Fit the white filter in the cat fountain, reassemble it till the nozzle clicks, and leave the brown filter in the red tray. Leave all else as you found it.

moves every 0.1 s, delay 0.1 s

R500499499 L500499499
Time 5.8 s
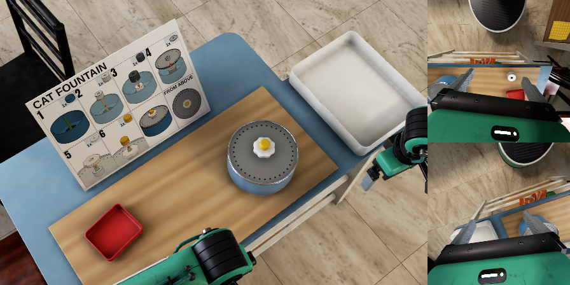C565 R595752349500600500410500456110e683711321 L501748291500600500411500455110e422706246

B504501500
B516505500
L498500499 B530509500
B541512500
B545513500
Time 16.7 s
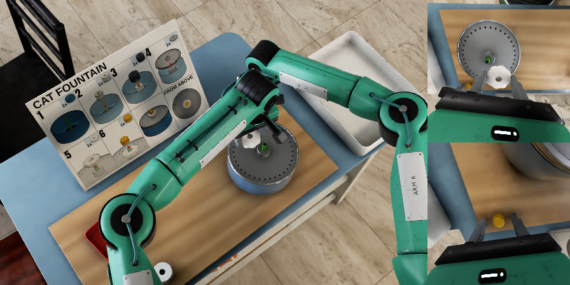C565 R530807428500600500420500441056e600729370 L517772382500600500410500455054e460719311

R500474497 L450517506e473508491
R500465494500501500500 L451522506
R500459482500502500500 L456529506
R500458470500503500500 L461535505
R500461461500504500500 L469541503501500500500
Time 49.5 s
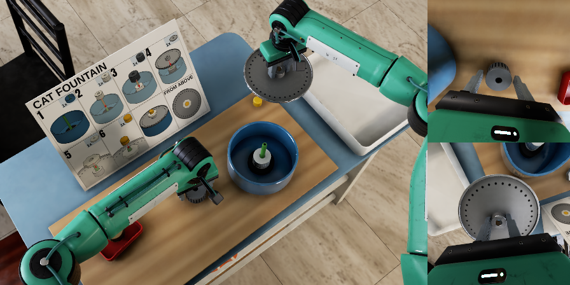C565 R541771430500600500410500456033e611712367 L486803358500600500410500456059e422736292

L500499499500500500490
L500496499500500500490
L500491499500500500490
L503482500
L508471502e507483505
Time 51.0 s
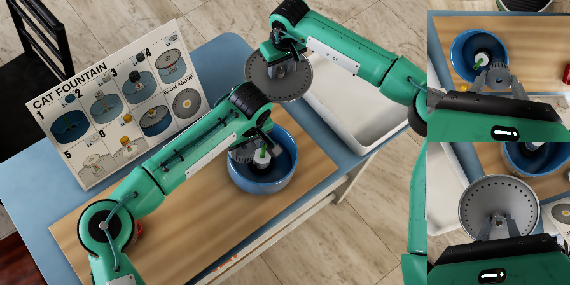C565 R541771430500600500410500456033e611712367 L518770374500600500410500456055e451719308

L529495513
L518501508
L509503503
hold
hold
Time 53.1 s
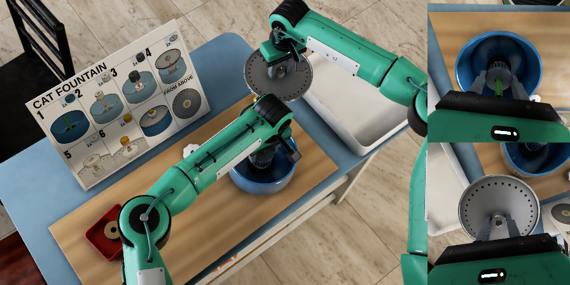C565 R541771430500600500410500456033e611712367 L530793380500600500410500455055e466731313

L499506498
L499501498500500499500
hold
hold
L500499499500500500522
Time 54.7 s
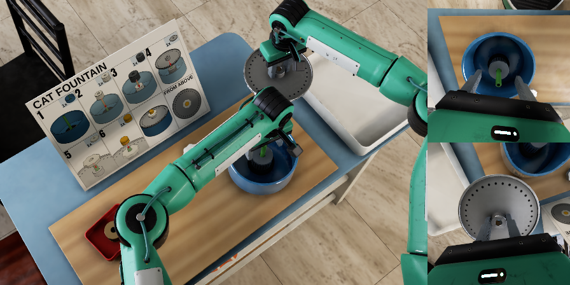C565 R541771430500600500410500456033e611712367 L530783380501600500410500456077e465726313

L478467502
L465481504
L456497505
L452513506
R499498497 L453522506e476513495
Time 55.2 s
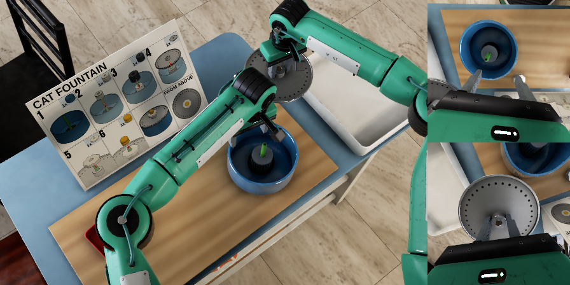C565 R541771430500600500410500456033e610712367 L519769381500600500410500455077e457719310

R499497492 L457528505e478514494
R497496483 L461531505
R494495469 L462535505
R491493457 L465537504
R489493447 L471537503
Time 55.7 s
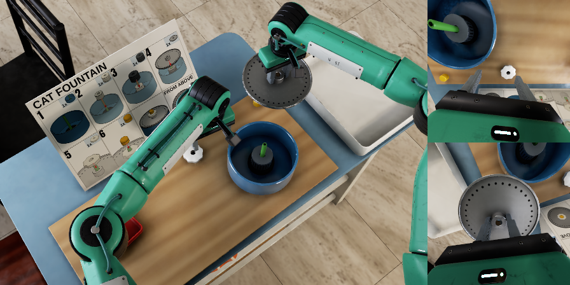C565 R540770424500600500410500456033e614710366 L494785385500600500410500456077e444727306

R488494443e511491495 L477535502
R488495442499499500500e507491496 L487527500
R488496443e504493497 L494517499
R488499446e501495498 L498507499
R490501450
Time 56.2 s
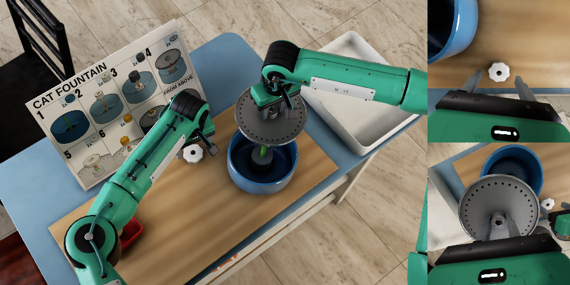C565 R535768398500600501410500455033e622706363 L484800386500600500410500456077e441737305

R493504464
R495506479
R497505491
R499501496
hold
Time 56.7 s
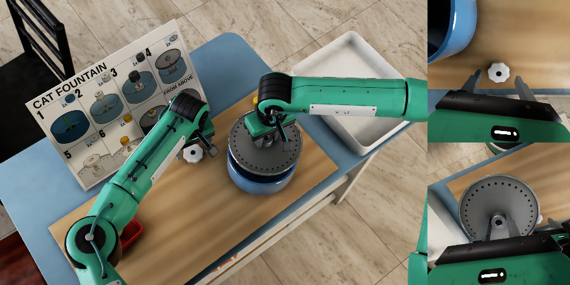C565 R531771380500600500411500455033e622705363 L483802387500600500410500456077e441737305

hold
R500503499
R500508499500500499500 L500500499
R500514499 L499506499
R499518498 L499511499e504504502
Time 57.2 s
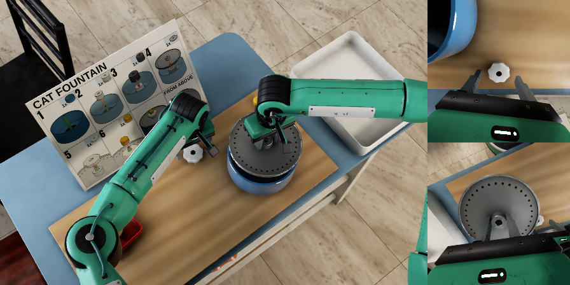C565 R531773379501600500411500455033e622706363 L483802387500600500410500456077e441737305

R499523498 L499514498
R500525498 L500511498501500501500
R500520499501500500500e496508503 L500507498
R500512499e496504502
R499505499e498501501
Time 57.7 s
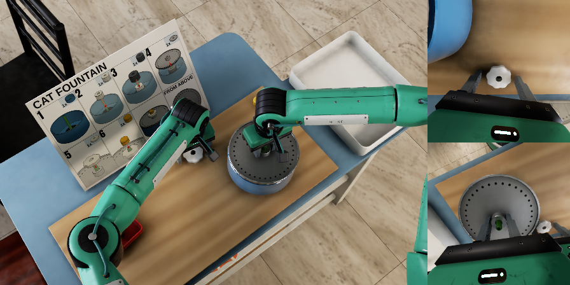C565 R531785380501600500410501455033e620711365 L483808387499600500410500456077e441739305

hold
hold
R500499499
R500499499500500499523 L500499499500500500460
L500499499500500500460
L500499499500500500460
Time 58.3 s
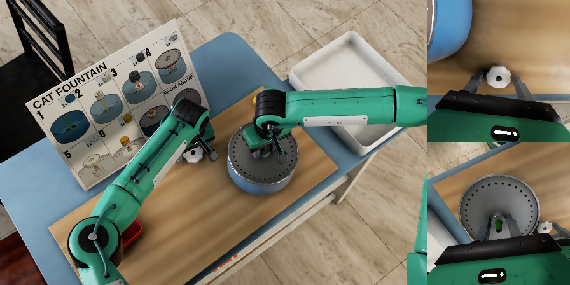C565 R531786380501600500411501455048e620711365 L483808387499600500410500456060e441739305

L500499498500500500460
R500498498 L500499498500500500490
R500493498 L499499499500500500490
R499486499 L499499499500500500490
R499474499
R499464500
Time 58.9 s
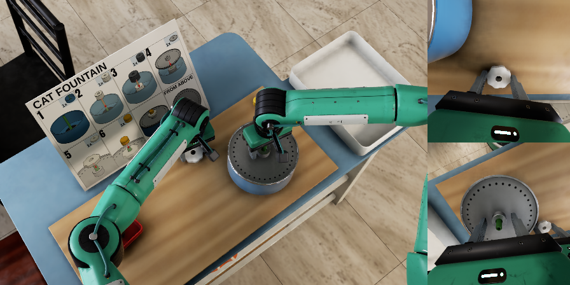C565 R531784380501600500411501455056e620710365 L483808387499600500410499456054e441739305

R500456505
R500456512500499500500e498485496
R499465523500497500500e494488498
R499480532500496500500 L500498499
R499497540500496500500 L500492499
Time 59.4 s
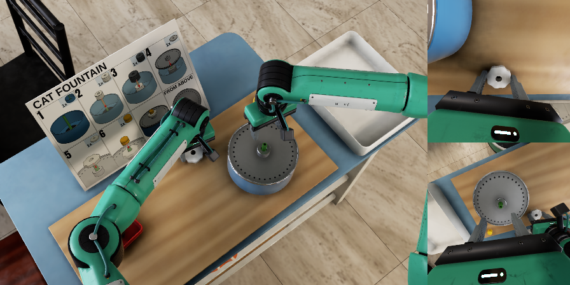C565 R531764385501600500411501454056e620703362 L483808386499600500410499456054e441739305

R499512544500496500500 L500485499
R499523543501495500500 L501476498
R499529541501495500500 L503470498500500499500
R500533538501496500500e480519508 L512464496
R499536535501496500500e478521508 L522460495
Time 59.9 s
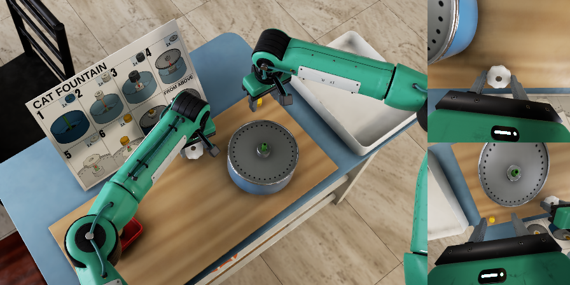C565 R530770408501600499416500446056e613709366 L484799386500600500410500456054e441735305

R499538532501497500500e479524507 L530458494
R500541529501497500500e478526507 L535456493
R500540524501497500500e480524505 L538458492
R500536518 L541459492
R499527510501499500500 L542463492e529481508
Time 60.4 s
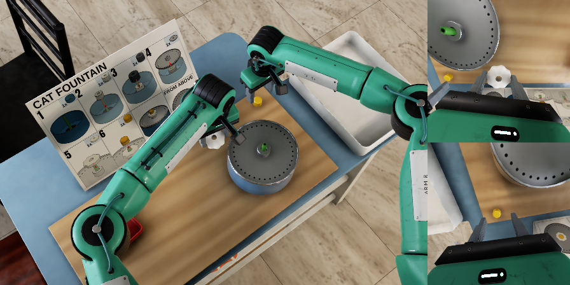C565 R530789424501600499419500442056e603720369 L498780384500600500410500455054e448724307

R499518503 L544467492e532483508
R500507500 L545478491e533488508
L543491491e530497507
L534509493e523505506
L521525496
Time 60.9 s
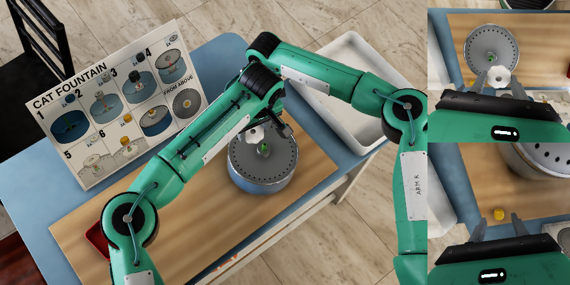C565 R530799428501600500420500441056e601725370 L524764381500600500410500456054e463716311

L509526498
L503519498
L501509498
L500502498
hold
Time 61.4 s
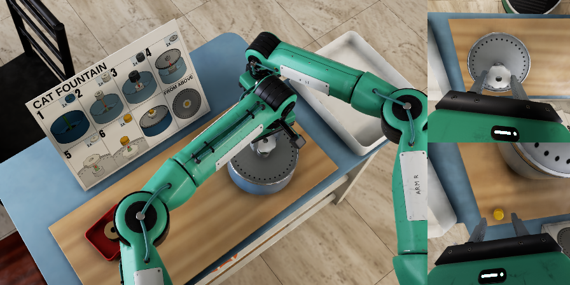C565 R530799428501600500420501441056e601725370 L530774380500600500410500455054e466721312

hold
R500500498500498500500 L499503498
R500501498500496500500 L499507498
R500502499500495500500 L499512498
R500504499500494500500 L499515498
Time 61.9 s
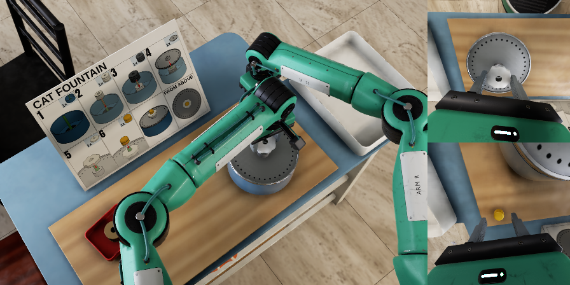C565 R530800428501600500421500438056e601726370 L530776380500600500410500456054e466722312

R499509498 L500514499
R499514498501498501500 L500510499
R500514499 L499505498
R501511499500500500500 L499501498
R500505498
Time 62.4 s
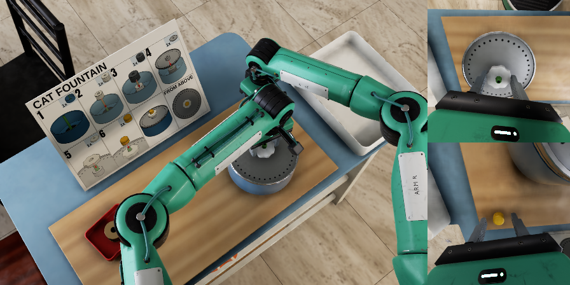C565 R530806428500600500425500434056e601729370 L530782380500600500410500456054e465726313

hold
hold
hold
R499498499500500500460 L499500499499500500523
R499498499500500500460
R500499499500500500460
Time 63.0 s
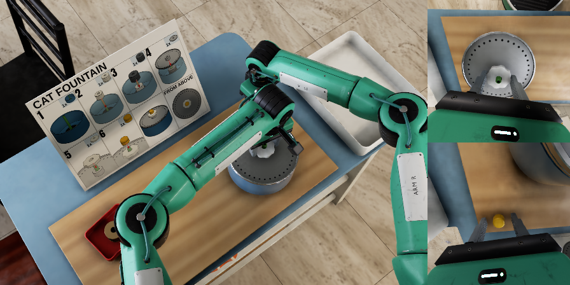C565 R530807428500600500425500434046e600730370 L530782380500600500410500456055e466726313

R500499499500500500475 L500499498
hold
hold
L500495499
L499490499
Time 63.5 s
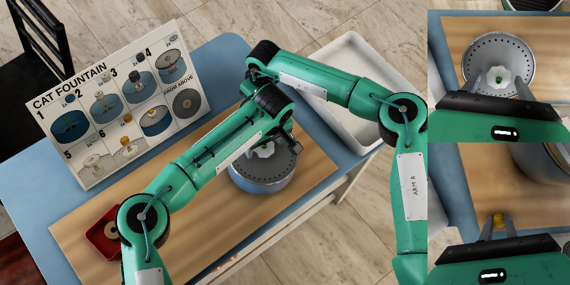C565 R530807428500600500425500434025e600730370 L530783380500600499410500456077e466726313

R500496498 L498481497e499490498
R500490498 L494470494e494483496
R500480497 L486466488e485482494
R499468494 L474471480e470485490
R499461487500502500500 L465480473
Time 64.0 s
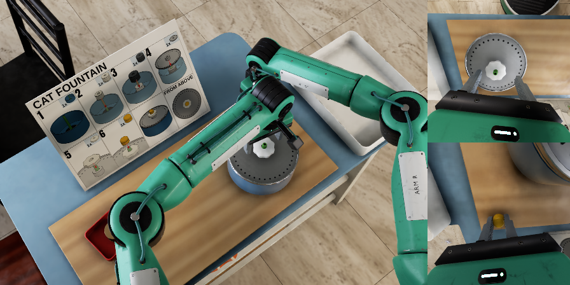C565 R530804428500600500425500434025e601728370 L527772378500600499410500456077e462719311

R499459476500504500500 L459490469
R500463466500505500500 L457497467
R501466461500506500500 L457499467e453500477
R501470457499507499500 L457500467e454501474
R500474454499507499500e515481494 L457500467e457501472
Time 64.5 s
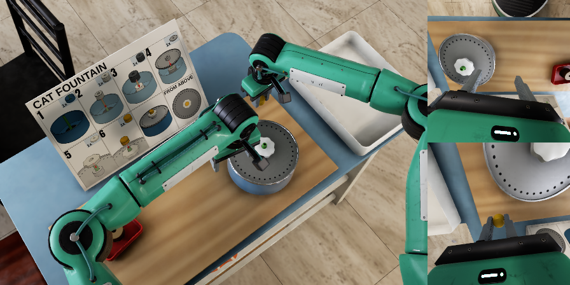C565 R530784415499600501421500439025e611716368 L507767362500600500410500456077e437716301

R500478452499507500500e515482493 L459500468
R500480450499508500500 L462499471
R501484452499508500500 L469499476
R500489456500507500500 L479499484
R500496465500505500500 L489500491
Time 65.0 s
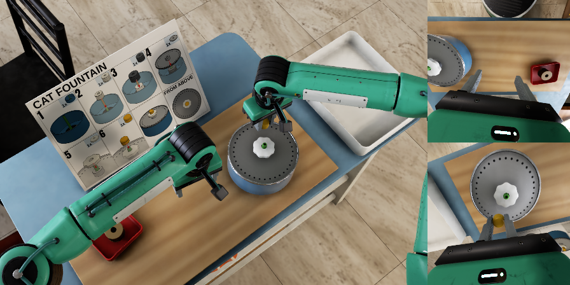C565 R530773390500600501413500451025e619707364 L487766347500600500410500456077e417717286

R500502477499503499500
R500503488
R500502495
hold
hold
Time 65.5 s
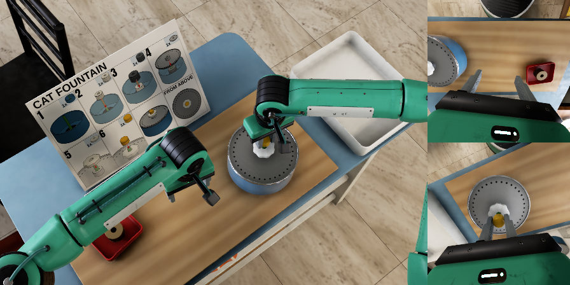C565 R530773380500600500411500455025e621706363 L484767345500600499410500456077e415717284

hold
R500500499
R501503499
R501504498500501500500
R500505498
R500504499
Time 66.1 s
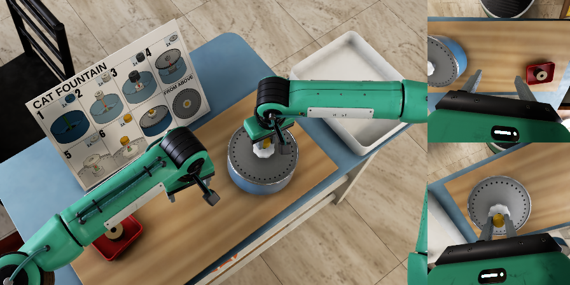C565 R531774380500600500411500455025e621707364 L484767345500600499410500456077e415717284

R500504499
R500504499
R500505499
R500506499
R500506499
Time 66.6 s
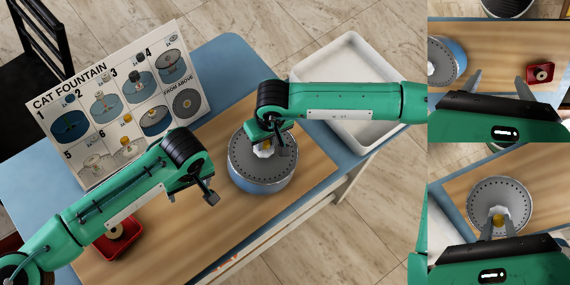C565 R531777380500600500410500456025e621708364 L484767345500600499410500456077e415717284

R500507499
R500508498
R500509499500500500500
hold
hold
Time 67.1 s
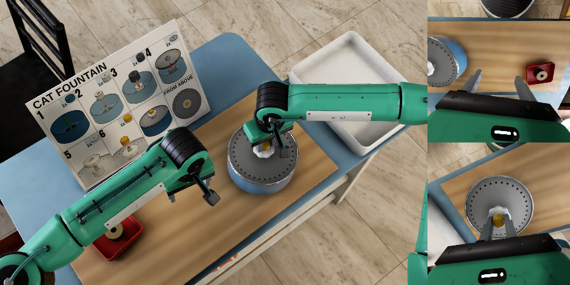C565 R531778380500600500410500456025e621709364 L484767345500600499410500456077e415717284

hold
R500502498e498499500
R500500498e498498500
R500498498e499499500
Re499499500
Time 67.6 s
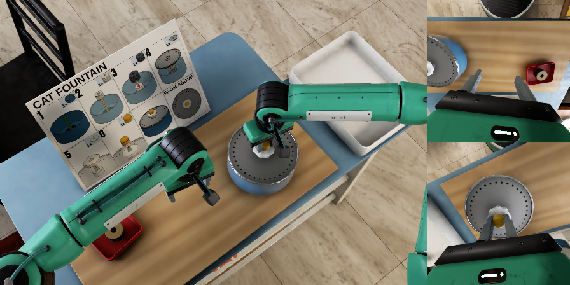C565 R531778380500600500410500456025e621708364 L484767345500600499410500456077e415718284

hold
hold
hold
R500498499500500500531
hold
R500498499
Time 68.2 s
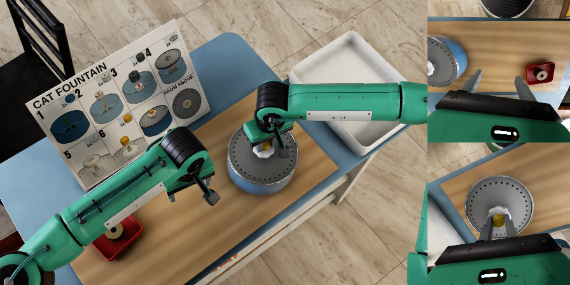C565 R531778380500600500410500456035e621708364 L484767345500600499410500456077e415717284

hold
R500498499
R500493498
R500485499
R502471501
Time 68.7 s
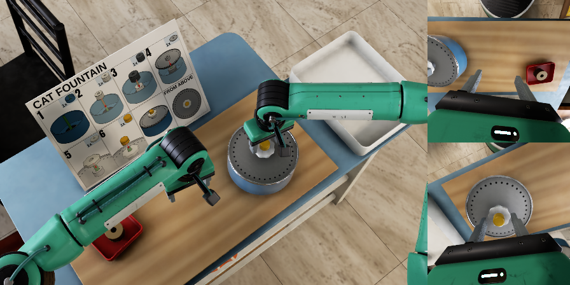C565 R531776380500600500410500456056e621707364 L484767345500600499410500456077e415717284

R506460504
R517459511
R528467520e519493492
R536480527e524499492 L500499499
R540491530e525505492
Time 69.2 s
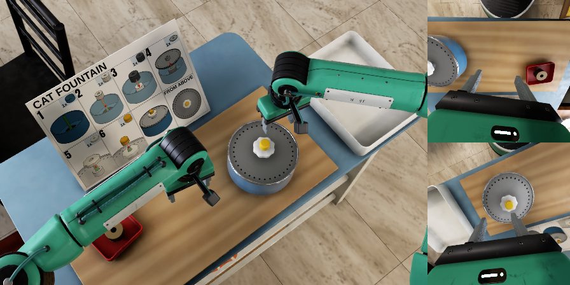C565 R539758386500600500410500456056e628703360 L484767345500600499410500456077e415717284

R541498529e523509493
R537499526e519508494
R526498518
R515498511
R506499504
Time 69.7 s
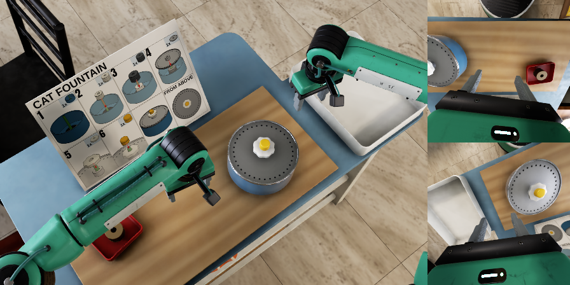C565 R557758400500600500410500456056e640706356 L484767345500600499410500456077e415717284

hold
R500499499
hold
hold
hold
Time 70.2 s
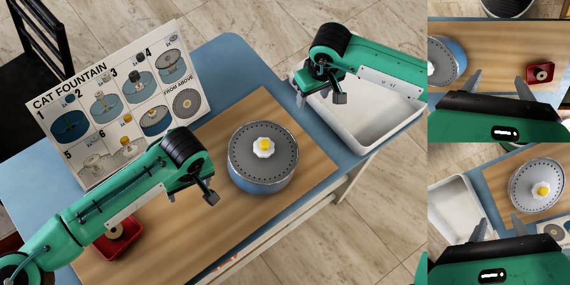C565 R559758401500600500410500456056e640706356 L484767345500600499410500456077e415717284

hold
hold
hold
hold
hold
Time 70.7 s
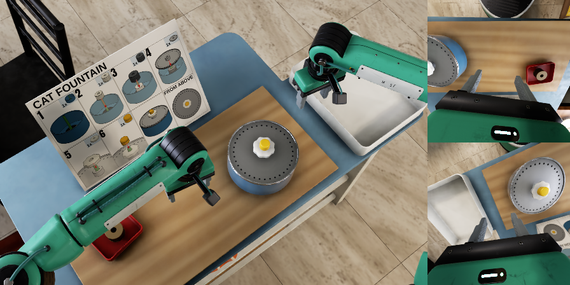C565 R559758401500600500410500456056e640706356 L484767345500600499410500456077e415717284

hold
hold
hold
hold
hold
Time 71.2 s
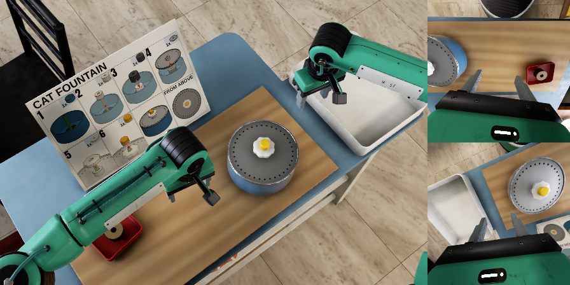C565 R558758401500600500410500456056e640706356 L484767345500600499410500456077e415717284

done
